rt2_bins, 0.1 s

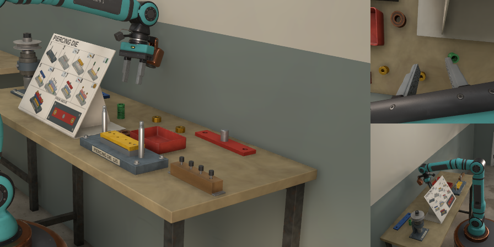R 562 -98 147, -26 -6 -96, -17 99 -1, 49. Base. Camera -795 -1626 590, 70 66 -28, 69 -72 3

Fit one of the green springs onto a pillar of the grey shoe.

0 129 138 119 128 131 121 142 128 128 128
